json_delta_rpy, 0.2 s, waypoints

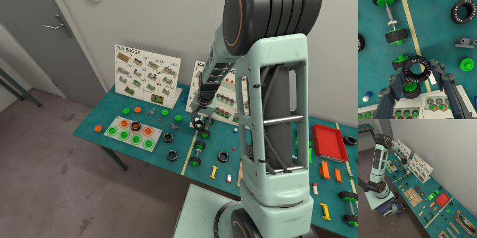R 429 211 105, 0 0 -100, -1 100 0, 54. Base. Camera -13 160 768, 53 20 -82, 35 -94 0

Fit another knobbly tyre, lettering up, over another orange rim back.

{"arm": {"position": {"x": -18.4, "y": 51.8, "z": 0.0}, "rotation": {"roll": 0.3, "pitch": 0.0, "yaw": 0.0}, "grip": 0.33}, "base": {"forward": 0.0, "left": 0.2, "turn_left": 0.0}}
